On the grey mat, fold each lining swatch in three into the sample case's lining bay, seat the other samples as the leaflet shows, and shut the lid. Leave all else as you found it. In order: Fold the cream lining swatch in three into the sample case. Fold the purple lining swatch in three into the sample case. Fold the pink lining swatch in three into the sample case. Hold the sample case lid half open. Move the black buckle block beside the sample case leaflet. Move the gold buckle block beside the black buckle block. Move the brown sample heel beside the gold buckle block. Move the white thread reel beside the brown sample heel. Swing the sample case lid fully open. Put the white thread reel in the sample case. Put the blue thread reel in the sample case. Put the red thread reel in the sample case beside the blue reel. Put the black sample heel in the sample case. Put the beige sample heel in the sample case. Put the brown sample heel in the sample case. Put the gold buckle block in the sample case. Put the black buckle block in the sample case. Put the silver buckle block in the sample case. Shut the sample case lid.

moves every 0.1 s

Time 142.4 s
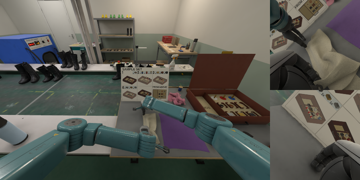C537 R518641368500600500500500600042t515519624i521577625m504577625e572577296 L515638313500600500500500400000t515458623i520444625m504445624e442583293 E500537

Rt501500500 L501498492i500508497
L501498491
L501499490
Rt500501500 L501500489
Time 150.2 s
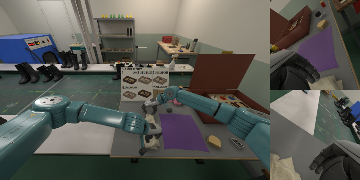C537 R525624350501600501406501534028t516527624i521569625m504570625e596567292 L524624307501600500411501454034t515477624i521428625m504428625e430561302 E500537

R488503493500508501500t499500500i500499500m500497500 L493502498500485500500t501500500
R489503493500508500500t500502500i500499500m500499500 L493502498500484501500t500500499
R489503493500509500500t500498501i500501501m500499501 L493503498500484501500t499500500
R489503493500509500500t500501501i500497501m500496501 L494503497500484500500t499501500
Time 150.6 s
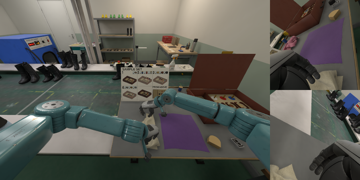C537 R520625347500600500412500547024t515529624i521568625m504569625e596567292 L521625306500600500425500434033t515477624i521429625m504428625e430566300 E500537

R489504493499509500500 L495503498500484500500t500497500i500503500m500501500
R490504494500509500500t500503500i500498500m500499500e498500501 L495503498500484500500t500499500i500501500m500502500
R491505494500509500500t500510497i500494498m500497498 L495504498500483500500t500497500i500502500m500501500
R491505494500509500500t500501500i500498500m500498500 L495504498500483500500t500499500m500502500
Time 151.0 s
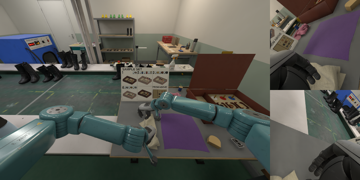C537 R516627344501600500419501558014t515534623i521562625m504564625e595568292 L518626305501600500443500418030t515475624i521431625m504430625e431571299 E500537

R492505495500509500500t500503499i500496499m500497499 L496504498500483501500t500498500i500503500m500501500
R494505496500509500500t500497502i501500501m500499501 L496505499500483501500t500500501i500501500m500502500e511508498
R495505497500510500500t500499500i501499500m500498500 L497505499500484500500t500497500i500502500e511507498
R495505497500510500500t500502500i500498500m500499500 L497505499500484500500t500501500i501500500m499500500
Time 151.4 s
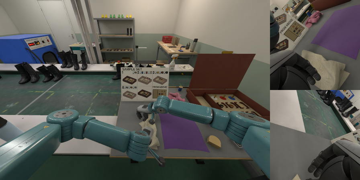C537 R513629342501600500428501569014t515533624i521561625m504562625e594571292 L517628305500600500465500406026t515474624i521433625m504432625e435575297 E500537

R496506498500509500500t500502500i500498500m500498500 L498505499500483500500t500500499m500501500
R497506498500508500500t500503500i500496500m500495500 L499505499500484501500t499500500
R499505499500508500500t500503500 L499505500500486501500t500499500
R500505500500507500500t500501500i500499500m500499500 L499505500500489500500i499500500
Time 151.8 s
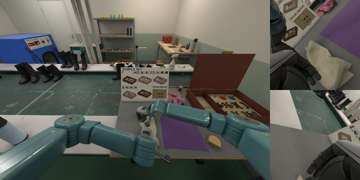C537 R512632341501600500437501578006t515536624i521557625m504558625e592574291 L516630305500600500488499401026t515474624i522433625m504432625e441580295 E500537

R500506500t500506498i499496498m500499499 L500506500500493500500
R500507500t500501500i500499500m500499500 L500507500
R500508499t500503499i500498499 L500509500
R500508500t501508498i500495499m500497499 L500509500
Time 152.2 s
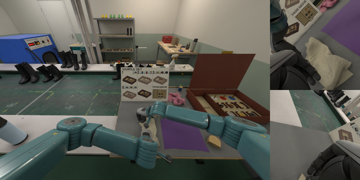C537 R512635341501600500438501579002t515539623i521555624m504557625e591576290 L516633304500600499492499400026t515473624i521433625m504432625e442582294 E500537

R500507500t502515494i499490496m500495497 L500509500
R500507500t501513495m500495498 L500508500
R500507500t499495502i500503501m500502501 L500508500e500500500
R500506500t500496502i500502501m500503502 L500508500
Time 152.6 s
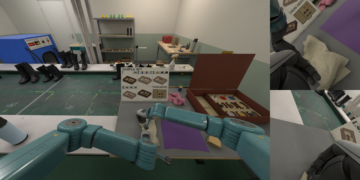C537 R512638341501600500438501579000t515542623i521554624m504554624e591577290 L516637304500600500492500400026t515473624i521433625m504432625e442583293 E500537

R500506500t500493502i501503501m500503502 L500507500
R500505500t500496501 L500506500
R500503500 L500504500
hold
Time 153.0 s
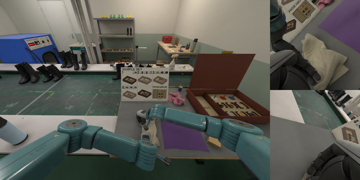C537 R512639341501600500438501579004t515538624i522556625m504556625e590578289 L516639304500600500492499400026t515473624i521433625m504432625e442584292 E500537

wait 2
Li500501500
Lt500496499i500503499m500501499
Lt500499500i500502500m500502500
Lt500498500m500501500
Lt501494499i500504499m500502500
Lt500500501i500501500m500501500
Lt500501500m499500500
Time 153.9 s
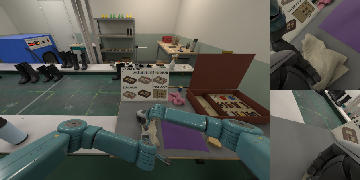C537 R512639341501600500438501579004t515538624i522557625m504556625e590578289 L516639304500600500492499400020t515470624i521436625m504435625e442584292 E500537

Lt500498500i500502500m500501500
Lt500499500i500501500
Lm501500500
Lt500494498i500503499m500502499
Lt500501500i500499500m500499500
Lt500496499i500502500m500501500
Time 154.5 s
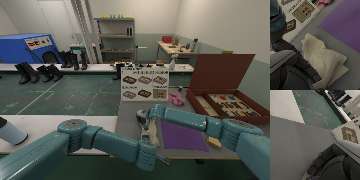C537 R512639341501600500438501579004t515538624i522557625m504556625e590578289 L516639304500600500492500400015t516467623i521438625m504436624e442584292 E500537

Lt500494499i500504499m500502500
Lt501490497i500507498m500503499
Lt501491497m500503499
Lt499504502i500498502m500503501
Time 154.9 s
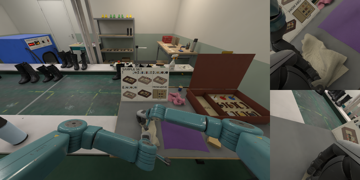C537 R512639341501600500438501579004t515538624i522557625m504556625e590578289 L516639304500600500492500400003t516459621i521443623m504439624e442584292 E500537

Lt499506502i500496501m500498501
Lt500500501i500501500m499500500
Lt501491497i500507498m500503499
Lt501492498i500505499m500503499
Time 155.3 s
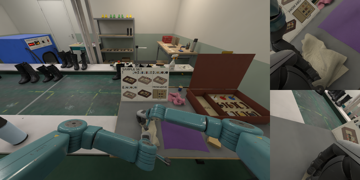C537 R512639341501600500438501579004t515538624i522557625m504556625e590578289 L516639304500600500492500400002t516459622i521444624m504440624e442584292 E500537

Lt499503502i500500502m500503501
Lt499505502i500498501m500498501
Lt500498500i500502499m500501500
Lt501490497i500507497m500504499
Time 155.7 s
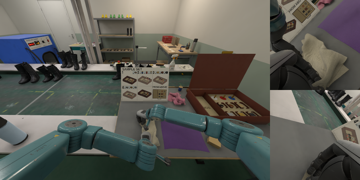C537 R512639341501600500438501579004t515538624i522557625m504556625e590578289 L516639304500600500492500400003t515461624i521444624m504441625e442584292 E500537

Lt501488496i500507497
Lm500503499
hold
hold
Li499507498
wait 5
R500501500
R500502500
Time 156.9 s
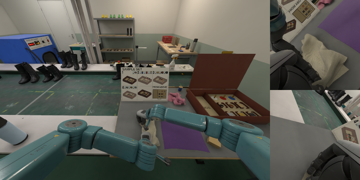C537 R512639342501600500438501579004t515538624i522557625m504556625e590578289 L516639304500600500492500400000t515459623i521445625m504444624e442584292 E500537

R500502500
R500502500
R500502500
R500502500
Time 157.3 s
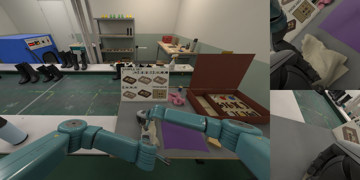C537 R512640341501600500438501579004t515538624i522557625m504556625e590579289 L516639304500600500492500400000t515459623i521445625m504444624e442584292 E500537

R500502500
R500502500
R500502500
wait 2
R498502502 L497499500
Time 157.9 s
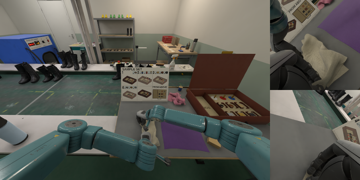C537 R512641342501600500438501579004t515537624i522556625m504556625e590579289 L516639305500600500492500400000t515459623i521445625m504444624e442584293 E500537

R497502505t501500500 L494498500
R495502507t501501500i499500501 L492497501
R494502509t501503500 L491496501
R493503510t501506499 L490496500
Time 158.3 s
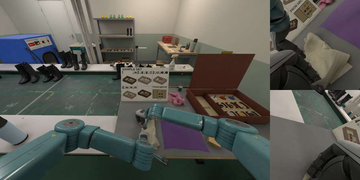C537 R510641344501600499438501579010t515531626i521557626m504556625e587579291 L513638305500600500492500400000t515459623i521445625m504444624e439584293 E500537

R493503510t501508499 L490497500
R491503510t501511498 L489497501
R491503510t501512497 L488497501
R490503510t501512497 L487497501
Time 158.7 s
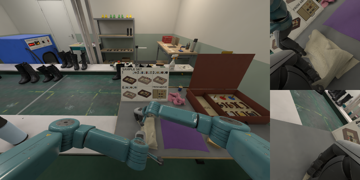C537 R507641348501600499438501579008t515533626i521556626m504556625e583578293 L508636304500600500492500400000t515459623i521445625m504444624e434583293 E500537

R489503510t501512497 L486497500e487495501
R488503509t501510497 L486498500e487494501
R488503508 L486499500
R487502506 L485500500m500502500
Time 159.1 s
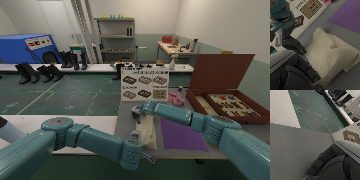C537 R503641351501600499438501579003t515538625i520556626m504556625e577578294 L502636304500600500492500400000t516459623i521444625m504444624e428581293 E500537

R486502506i501501500 L485500500t501491497
R486502506 L485501499
R485502505 L485501499t501491497i500509497
R484502505 L485501498i500510497
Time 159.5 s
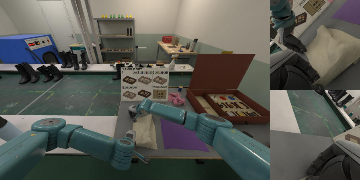C537 R497641353501600499438501579003t515538624i521556626m504556625e571578295 L496636305500600500492500400000t516457623i521442626m504445624e422581292 E500537

R484502505 L485501499
R484502505 L485502499m500502499e485495498
R484502505t501508497 L485502498t500492497i499512496
R484503504 L485502498
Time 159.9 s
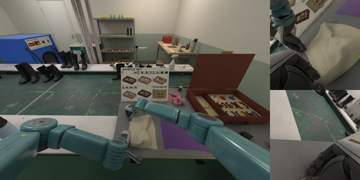C537 R490641355501600499438501579003t515538624i521556626m504556625e564578296 L489636305500600500492500400000t516457623i522441626m504445624e415579291 E500537

R484503503t501506498 L485502499
R484502502t500497501 L486502500
R485501502t499495502 L487503500
R485501501i500503501 L487503500
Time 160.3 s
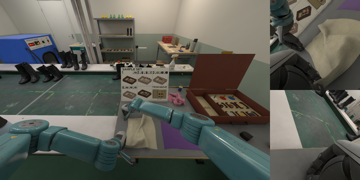C537 R484641356501600500438501579000t516540623i521554625m504556625e557578296 L483637304500600500492500400000t516457623i522442626m504443625e409578288 E500537

R486501501i500504501 L487502500
R486502500t501499500 L489502500
R487502500t502500500 L490503501
R488502500 L490503501e491495498
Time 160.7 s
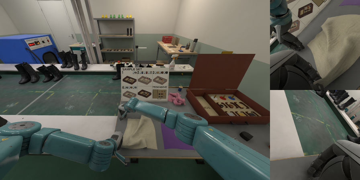C537 R479641357501600500438501579006t513536625i521557625m504556625e551577296 L478638304500600500492500400000t516457623i522442626m504443625e404577286 E500537

R489502500t504502500 L492503500
L495501500
R497502499
Rt505503499
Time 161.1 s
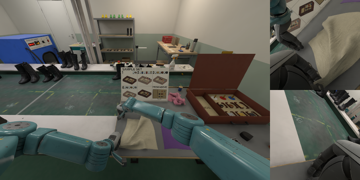C537 R476641357501600500438501579006t514536625i521557626m504556625e548577296 L476638304500600500492500400000t516457623i522442626m504443625e402576285 E500537

hold
Rt504501499i500502500m500502500
R499501499t500498500 Lt500495498i499508497m501503499
R499500499t498496500i500505500m500503500 Lt499503501i499502499m500499500
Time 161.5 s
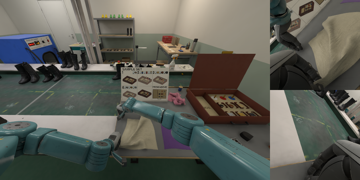C537 R476641357501600500438501579005t518538624i521557625m504557625e548577296 L476638304500600500492500400000t516457623i521443626m504443625e402576285 E500537

R500499500t497496501i500506501m500503500 Lt499508501i500499499m500498500
R500498500t498496501i500506501m500503500 Lt499508501i500498499m500498500
R500496500t499495500i500505500m500504500 Lt499510501i500494500m500495500
R500496500t500497500i500501500 Lt500504501i500496501m500497501
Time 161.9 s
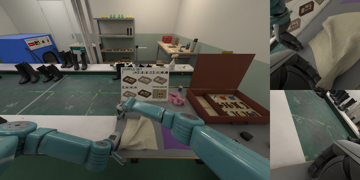C537 R476640356501600500438501579015t515532625i521564626m504561625e548576296 L476638304500600500492500400010t515466624i521441625m504441625e402576285 E500537

R500497501t500495500i500502500m500505500 L500499501t500506500i500494500m500494500
R500497501t500497500i500501500m500503500 Lt500502500i500498500m500497500
R500497500t500496500i500503500m500504500 Lt500505500i500495500m500495500
hold
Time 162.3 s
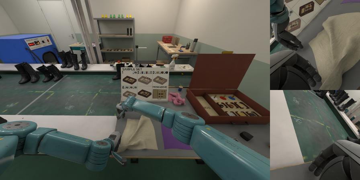C537 R476639357501600500438501579022t515528624i521566626m504566625e549576296 L476638304500600500492500400020t515471624i521436625m504435625e402575285 E500537

hold
hold
hold
R501495500t500499500i500501500m500501500e503495503 L500496499500501500500t500501500i500499500m500499500
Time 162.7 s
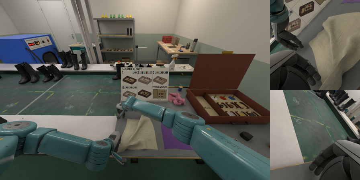C537 R476638357501600500438501579026t515526624i521567626m504567625e549576296 L476638304500600500492500400025t515473625i521433625m504433626e402575285 E500537

R501490500500499500500t500498500i500502500m500502500e506492505 L500491499500502500500t500502500i500498500m500498500
R502487501500498500500e507490506 L500487500500502500500
R503486500500498500500t500498500m500502500e508491505 L501486500500502500500t501502500m500498500
R504485501500498500500i500501500 L501486500500503500500i500499500
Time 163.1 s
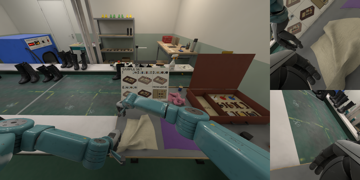C537 R477633357501600500436500577030t515525624i521569626m504570625e552572298 L477632304500600500488500401029t515475624i521431625m504431626e401573286 E500537

R503485500500498500500t500498500i500502500m500502500 L501486499500503500500t500502500i500498500m500498500
R504486500500498501500t500498500 L501487500500503500500t500502500
R505488501500497501500t500498500i500502500 L502489500500503500500t500502500i500498500m500498500
R506493501500496500500t500498500m500501500 L503493499500505499500t500502500
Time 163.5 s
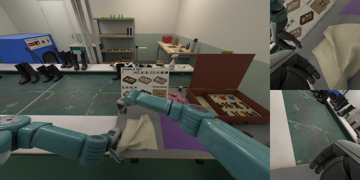C537 R479627357500600500433500574033t515523624i521571626m504571625e555570300 L477627304500600500483500401033t515477624i521429625m504429626e400570287 E500537

R506496500500496500500t500498500i500502500m500502500 L502496500500508500500t500502500i500498500m500498500
R506499499500494500500 L502499500500512500500
R507500500500492500500t500498500 L504500500500515500500t500502500
R509500500500492500500 L506500500500516500500i500499500m500499500e494489500
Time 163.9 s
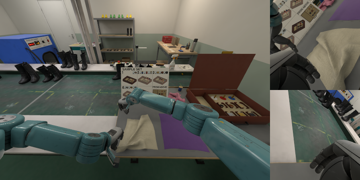C537 R482627357500600500426500568037t515521624i521573626m504573625e559570300 L479627304500600500465500406037t515479624i521427625m504427626e398567286 E500537

R509500500500492500500i500501500m500501500 L507500501500516500500t500502500i500499500m500499500e496488502
R510500499500491500500 L508500501500516500500i500499500
R511501499499491500500t501498500i500502500m500502500 L509500501500517500500t500502500i500498500m500498500
R511501499499492500500 L511500501500517499500i500499500
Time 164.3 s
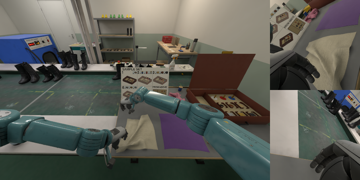C537 R486627357500600500418500558040t515519624i521574626m504575625e563570300 L482627304500600500443500418040t515481624i521426625m504425626e396563287 E500537

R512501499500492500500 L512500501500517499500i500499500
R512500498500491500500t500499500m500501500 L514500501500517500500i500499500
R513500498500491500500t500499500i500501500m500501500 L515500501500517500500t500501500m500499500
R514500499500491500500 L515500501500516500500i500499500e510489510
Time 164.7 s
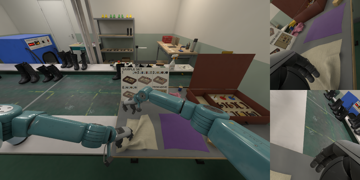C537 R492627356500600500411500546042t515518624i521575626m504576625e567570300 L488627304500600500424500435042t515482624i521425626m504424626e398560289 E500537

R514501498500492500500t500498500i500502500m500501500 L516501501500516500500t500502500i500499500m500499500e512488511
R514501498500492500500m500501500 L517501502500516500500i500499500
R514500498500492500500m500501500 L517500502500516500500i500498500m500499500
R515501498500492500500t500499500m500501500 L518500502500515500500
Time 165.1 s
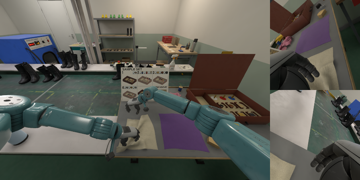C537 R498627355500600501406499535045t515517624i521577626m504577625e571571299 L496627305500600500411500455045t515483624i521423626m504423626e404555294 E500537

R514501498499492500500t500499500i500501500m500501500 L518501502500515500500t501501500m500498500
R515501498499493500500m500501500 L518501502500514500500
R514501498500493500500t500499500m500501500 L517501501500513500500t500502500i500499500
R514501497500494500500t500499500 L517501501500513500500
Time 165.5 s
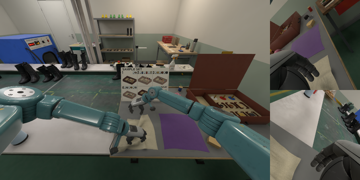C537 R504628354499600500403499525047t515516624i521578626m504578625e575572298 L504628306500600501403500475047t515484624i521422625m504422626e413550299 E500537

R513500498500494500500t500499500i500501500m500501500 L517501502500512500500e523484510
R512501498500494500500t500499500e507497500 L516500502499511500500e525483509
R512501498500495500500t500499500i500501500m500501500 L515500502499510500500t500501500i500499500m500499500e523485507
R511500499500496500500t500499500 L513501501500509499500e521488505
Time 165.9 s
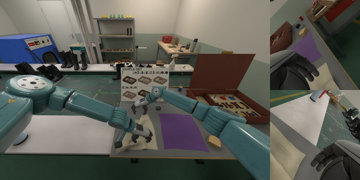C537 R510628353499600500401499517049t515515624i521579626m504579625e578571297 L510628307500600500400500491049t515485624i521421625m504421626e423544303 E500537

R509501498500496500500 L511501501500508500500e519489504
R506501499 L507500501e511493502
L503500501500501500500e505497501
L500500500
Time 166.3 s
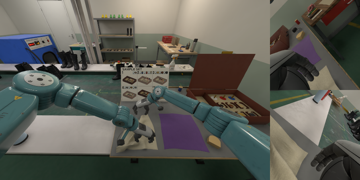C537 R512628353499600500401499514049t515515624i521579626m504579625e579571297 L513628307500600500400500496050t515486624i521421625m504421626e429540304 E500537

hold
hold
R499503500 L500503500
R499506500500502499500t500501500i500499500m500499500 L501507500t500499500i500501500m500501500
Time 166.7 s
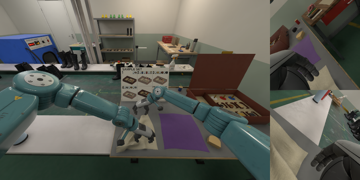C537 R511629353500600500401500515049t515515624i521579626m504579625e579571297 L513629307500600500400500496050t515486624i521421625m504421626e429541304 E500537

R499509500500503499500 L501510499
R499511501500503500500 L501511499
R498512501500504500500t500505499i500496499m500498499 L502512500
R498512500500504500500t500502500i500498500m500498500 L502512500t500499500m500501500
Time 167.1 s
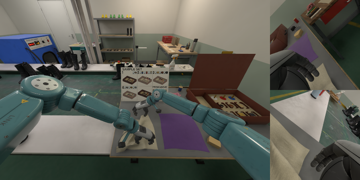C537 R511633353500600500402500520044t515517624i521576625m504577625e578573296 L514634307500600500400500496048t515485624i521422625m504422626e430544304 E500537

R498512500500503500500t500505500i500496500m500498500 L502512499
R499511501500503500500t500500501i500499500 L502511500i500501500e500513499
R499510500500503500500t500503500i500497500m500499500 L501510500
R499508500500503500500t500499500i500501500 L501508500
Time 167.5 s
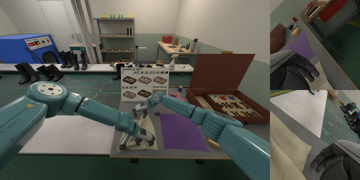C537 R510638353500600500403500524040t515520624i521573625m504576625e577575296 L514638307500600500400500496047t515484624i521422626m504422626e431550304 E500537

R499504500
L500501500
hold
hold
hold
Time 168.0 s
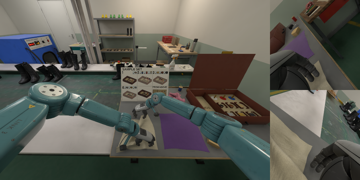C537 R510639353500600500403500525042t515519624i521575626m504576625e577576295 L514639307500600500400500496047t515484624i521423626m504422626e431551304 E500537

R500502500 L500501500
R500503500 L500503500
R500503500 L500504500
R500503500 L500503500
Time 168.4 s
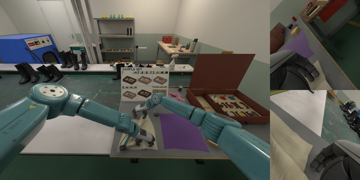C537 R510640353500600500403500525042t515518624i521575626m504576625e577576295 L514640307500600500400500496047t515484624i521423626m504422626e431551304 E500537

R500503500 L500502500
R500503500 L500502500
R500504500 L500503500
R500504500 L500503500
